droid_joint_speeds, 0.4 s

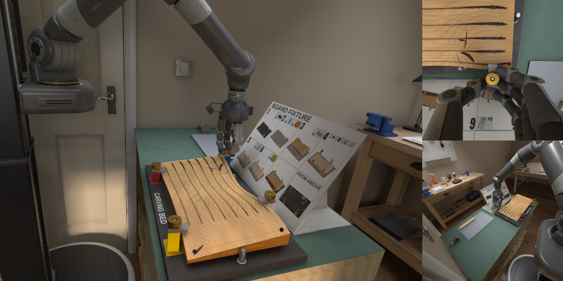R joints 52 47 30 93 -45 56 -101, 573 -306 105, 0 0 -100, 24 97 0, 21, tips 0 -24 176, 30 15 178, 0 20 178, -30 12 178. Torso joints 855. Base. Camera 71 -995 407, 49 81 -32, 87 -49 9

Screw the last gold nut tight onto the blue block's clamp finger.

[-0.08, -0.03, -0.13, -0.01, 0.14, -0.04, 0.58, 0.93, 0.000, 0.027, -0.010, 0.000, -0.015, -0.005, 0.000, -0.015, -0.005, 0.000, -0.011, -0.005, 0.000, 0.000, 0.000, 0.000]
